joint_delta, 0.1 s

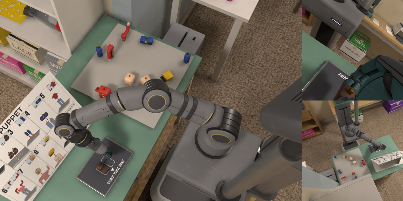R joints -10 62 39 60 -13 99 -126, 412 233 83, -1 -17 -98, -99 13 -1, 20, tips 13 22 104, 18 53 105, 4 54 105. Torso joints 568. Base. Camera 124 475 1198, 18 -41 -89, -88 -47 3

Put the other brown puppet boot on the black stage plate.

R450549493451478517485485t502522493i499485495m500494498 B500500500
